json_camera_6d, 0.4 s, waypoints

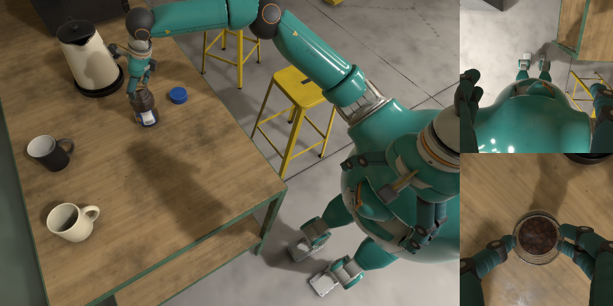R -280 -199 863, -31 43 85, 20 -84 51, 51, tips 0 -34 145, 12 35 147, -12 34 146. L 236 74 444, -1 52 85, -51 -73 45, 126, tips 0 75 145, 12 -74 147, -12 -74 147. Camera 792, 1 -52 -85
{"right": {"position": [-0.280, -0.199, 0.863], "rotation": [-0.928, -0.329, -0.174, 0.203, -0.839, 0.506], "gripper": 0.051, "thumb": [0.000, -0.034, 0.145], "index": [0.012, 0.035, 0.147], "middle": [-0.012, 0.034, 0.146]}, "left": {"position": [0.236, 0.074, 0.444], "rotation": [-0.858, 0.434, -0.275, -0.514, -0.733, 0.446], "gripper": 0.126, "thumb": [0.000, 0.075, 0.145], "index": [0.012, -0.074, 0.147], "middle": [-0.012, -0.074, 0.147]}}

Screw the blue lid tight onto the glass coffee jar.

{"right": {"position": [-0.258, -0.196, 0.835], "rotation": [-0.930, -0.322, -0.178, 0.194, -0.840, 0.507], "gripper": 0.036, "thumb": [0.000, -0.014, 0.140], "index": [0.012, 0.019, 0.144], "middle": [-0.012, 0.019, 0.143]}, "left": {"position": [0.237, 0.074, 0.444], "rotation": [-0.858, 0.434, -0.275, -0.514, -0.733, 0.446], "gripper": 0.126, "thumb": [0.000, 0.075, 0.145], "index": [0.012, -0.074, 0.147], "middle": [-0.012, -0.074, 0.147]}}
